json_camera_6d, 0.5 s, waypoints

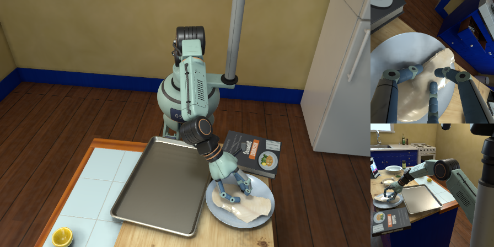R 181 216 981, 59 78 21, -17 38 -91, 31, tips 0 -30 146, 12 7 144, -21 16 146. Camera 1744, 1 -78 -62
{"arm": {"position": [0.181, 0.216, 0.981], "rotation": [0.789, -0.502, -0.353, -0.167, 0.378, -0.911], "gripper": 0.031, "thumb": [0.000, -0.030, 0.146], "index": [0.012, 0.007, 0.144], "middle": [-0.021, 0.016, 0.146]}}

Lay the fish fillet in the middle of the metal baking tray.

{"arm": {"position": [0.166, 0.177, 0.955], "rotation": [0.789, -0.502, -0.353, -0.167, 0.377, -0.911], "gripper": 0.036, "thumb": [0.000, -0.026, 0.147], "index": [0.023, 0.013, 0.146], "middle": [-0.023, 0.013, 0.147]}}
